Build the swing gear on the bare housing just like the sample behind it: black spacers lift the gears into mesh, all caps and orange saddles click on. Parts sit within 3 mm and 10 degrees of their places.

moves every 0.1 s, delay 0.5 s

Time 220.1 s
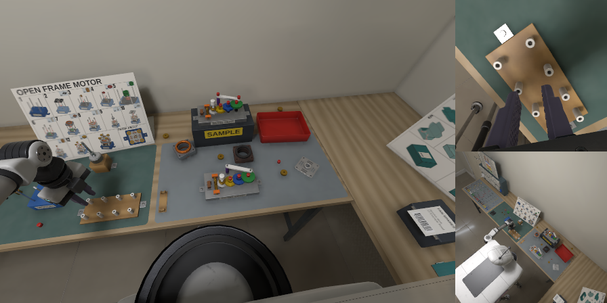C552 R384644310500600500521500598025e410567226 E491552

R452520489
R468524493
R483521497
R493514500
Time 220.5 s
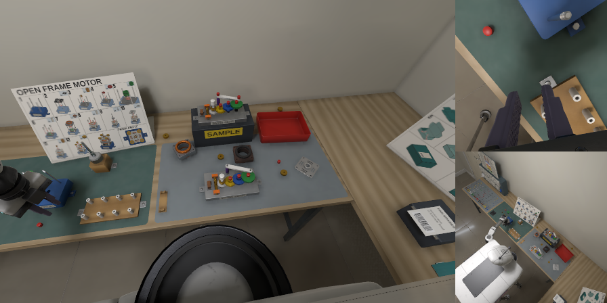C552 R359646303500600500521500598025e409571229 E491552

R498507501
hold
R499500500501500500500
hold
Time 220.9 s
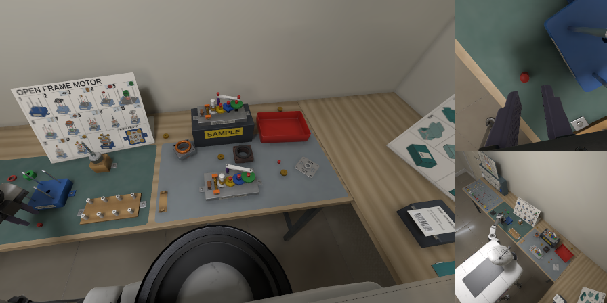C552 R342654298500600500521500598025e407577238 E491552

R500500500
R501502500
R501512497
R501521495
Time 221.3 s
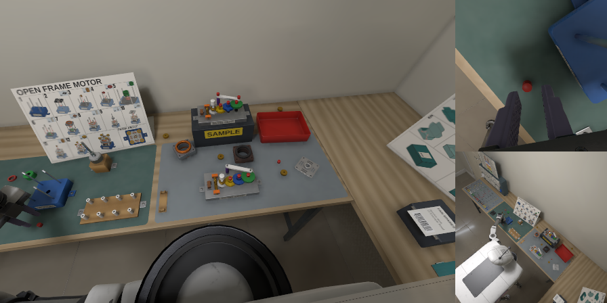C552 R341656298500600500521500598025e407580239 E491552

R501524496
R500518499
R500510500
hold
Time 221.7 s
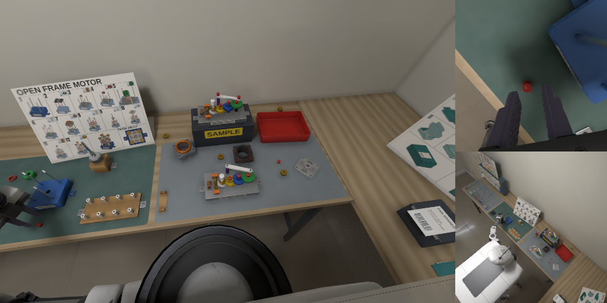C552 R340657298500600500521500598025e407580239 E491552

hold
R500500500500500500475
hold
hold
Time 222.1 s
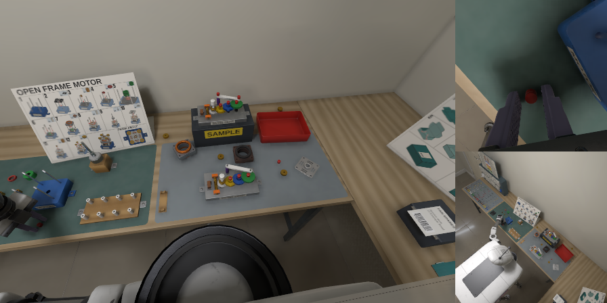C552 R341665297500600500521500598025e407584239 E491552

hold
hold
hold
hold
hold
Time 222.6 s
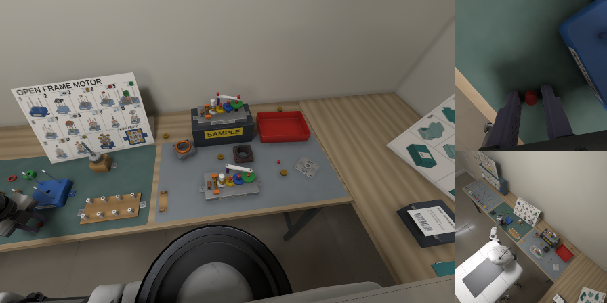C552 R341666297500600500521500598025e407584239 E491552

R501486500
R503472501
R514459504500499500500
R528458509
R545469514499499500500
R558483518499498499500e504484480
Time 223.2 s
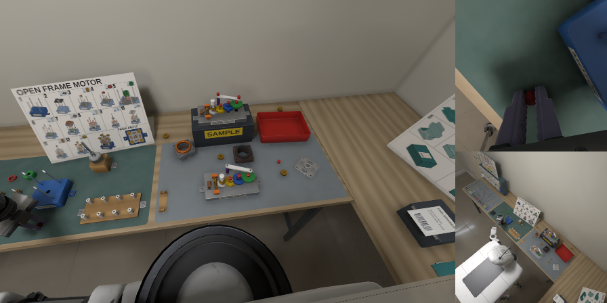C552 R341666297500600500521500598012e407584239 E491552

R565493521500497499500e504492482
R566495521500497499500
R566496521500497499500
R567497521500497499500
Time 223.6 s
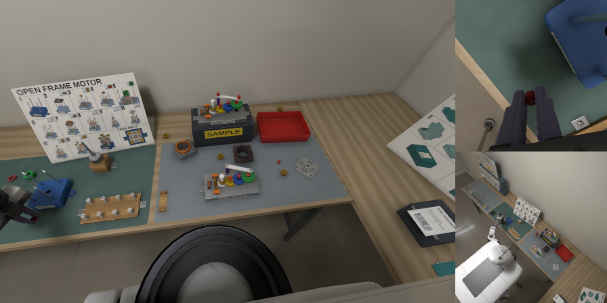C552 R346652298499600500520500598012e408576234 E491552

R566496521500497499500
R566496521500496499500
R566496521500496499500
R566496521500496499500e497496519
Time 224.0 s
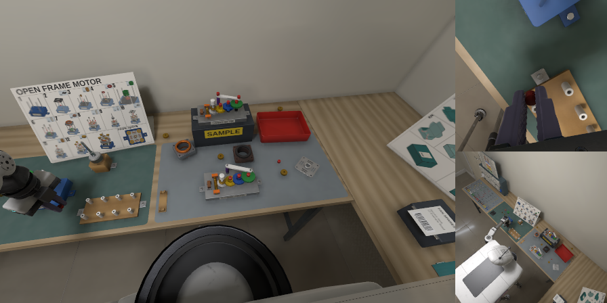C552 R370646306499600500517500599012e409570226 E491552

R566496521500496500500e496499523
R566496521500496500500
R566496521500497499500
R565496520499497499500
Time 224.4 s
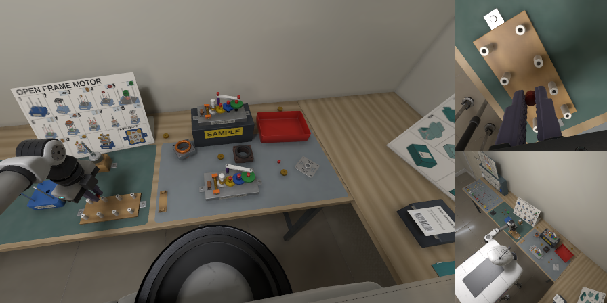C552 R396645315499600500512500599012e409566227 E491552

R565496520500496499500
R565496521500496500500
R565496521500497500500
R566495521500497500500
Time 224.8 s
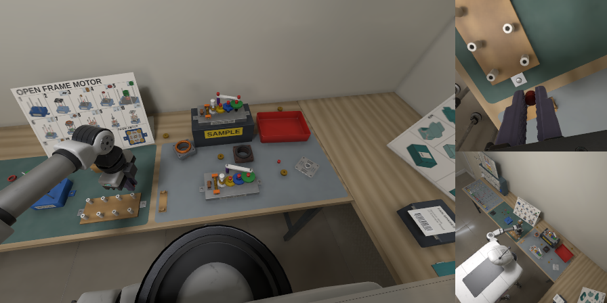C552 R426643325499600500506500600012e407565240 E491552

R566495521500497499500e513504558
R565496520500497499500e518504559
R562497520500497499500e522506558
R559498519
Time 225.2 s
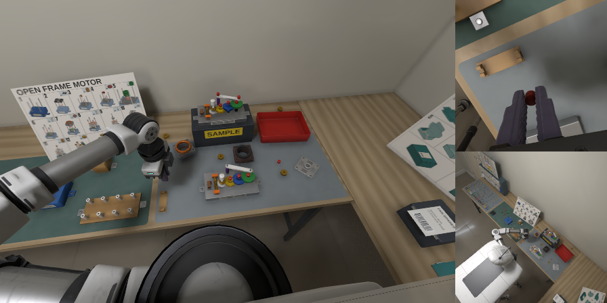C552 R449641332500600500501500600012e407564254 E491552

R548499515
R535501510500499500500
R520501507
R511501504
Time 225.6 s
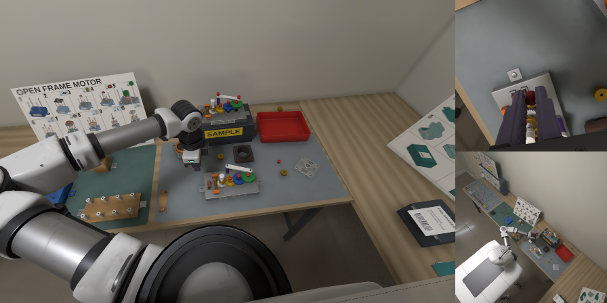C552 R476639341500600500497500600012e413564279 E491552

hold
R501500500
hold
hold
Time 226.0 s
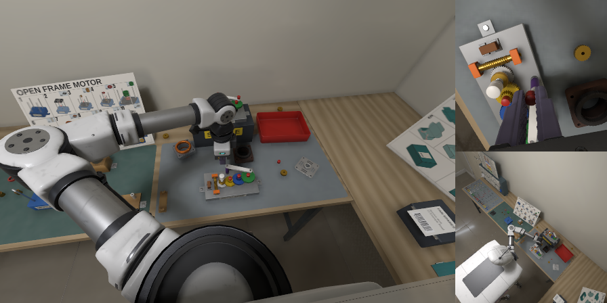C552 R495639347500600500495500600012e422565297 E491552

hold
R500508499
R500516498
R500517498
R500511499
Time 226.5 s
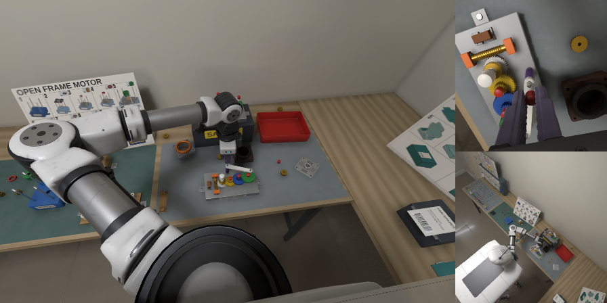C552 R498640348500600500494500600012e424565300 E491552

R499508500
R500508500
R500508500
R500507500
R500507500
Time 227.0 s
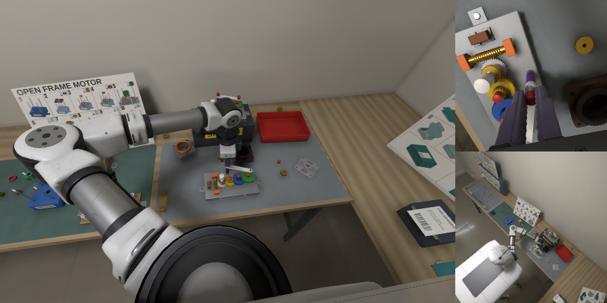C552 R498644348500600500495500600012e424568300 E491552

R500508500
hold
hold
R500505500
